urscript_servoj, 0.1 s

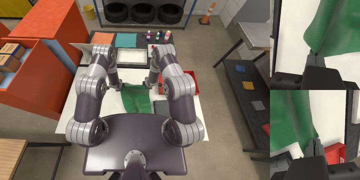R joints -12 60 19 101 0 -24 -80, 482 -98 188, 40 9 -91, 91 2 41, 7. L joints -9 65 11 108 -1 -28 -75, 467 120 178, 39 -8 -92, -92 -9 -39, 5. Torso joints 962. Base. Head 0 63. Camera 7 0 1017, 45 0 -89, 0 -100 0
servoj([-0.2131, 1.0454, 0.3250, 1.7618, 0.0068, -0.4193, -1.4014]) # right
rq_move(236) # right
servoj([-0.1631, 1.1340, 0.1962, 1.8866, -0.0256, -0.4895, -1.3103]) # left
rq_move(241) # left
set_torso([0.962])
set_base([0.000, 0.000, 0.0000])
set_head([0.0000, 1.0992])

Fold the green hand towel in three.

servoj([-0.2232, 0.9790, 0.3638, 1.8273, -0.0095, -0.5746, -1.3814]) # right
rq_move(237) # right
servoj([-0.1248, 1.0546, 0.2340, 1.9675, -0.0093, -0.6541, -1.3915]) # left
rq_move(255) # left
